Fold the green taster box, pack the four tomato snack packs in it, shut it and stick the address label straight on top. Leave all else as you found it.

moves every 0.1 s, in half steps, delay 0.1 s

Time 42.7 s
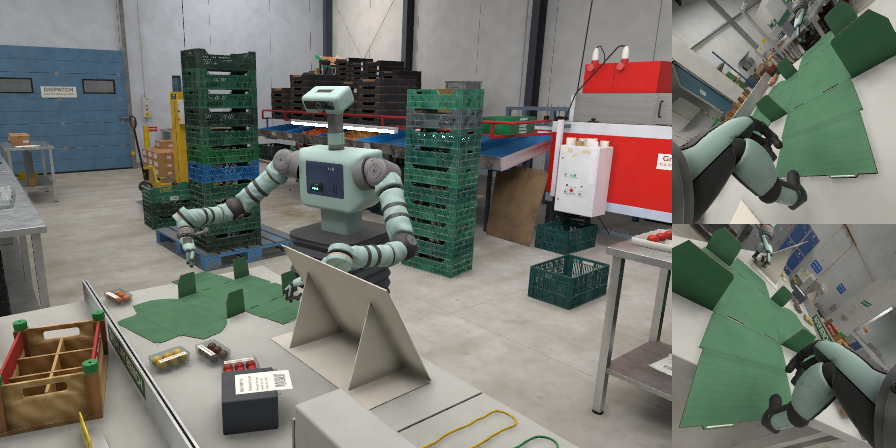C513 R364650706506598483527482405022t513515590i513563591m505536563e390614797 L470651621482598501598518494022t514485591i514437591m505463562e554617665

hold
hold
hold
hold
L502496502
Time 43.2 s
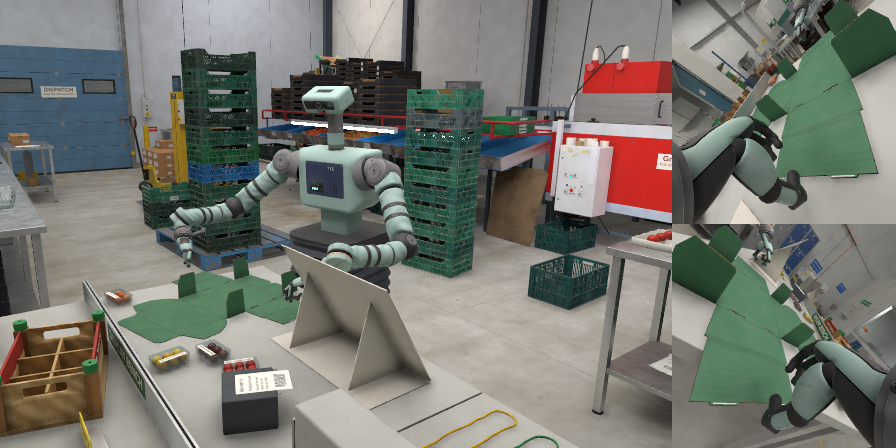C513 R363650706505598483527483405022t513515590i513563591m505536563e389614797 L470650621483598501598517494022t514485591i514437591m505464562e554617665

R502496502
L502496502
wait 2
R500530502 L500530500
R498558502 L498558500500502500500
R500546500 L498546502
R502520500 L498522504
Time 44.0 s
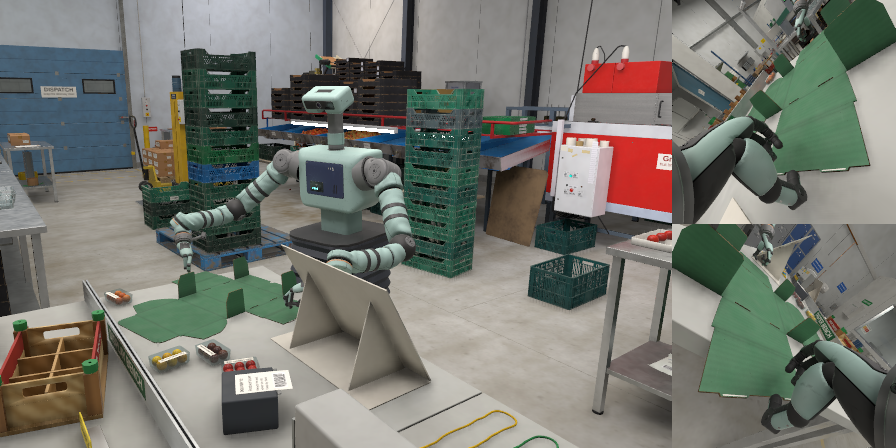C513 R363658707506598483527483405022t513515590i513563591m505536563e392617795 L469658621483598502598517493022t514485591i514437591m505463562e551619667

R510506495 L492506508
R517496489 L487496515
R515472489502500502500 L487474513500500498500
R514448491504500502500 L487452511500500496500t501499500
R521444485514500503500 L481444517499500488500
